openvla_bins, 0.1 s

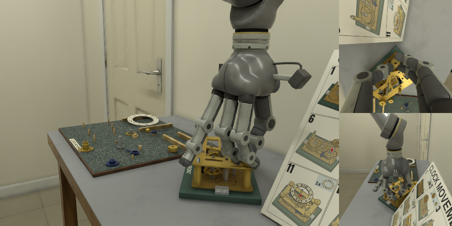R 132 68 510, -1 97 22, -82 12 -56, 8, tips 0 -17 174, 30 7 176, 0 14 177, -30 105 172. Base. Camera 267, 1 -97 -22

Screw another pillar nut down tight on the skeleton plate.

129 128 129 128 141 131 0 128 129 128 128 128 128 128 127 127 128 128 128 128 128 128
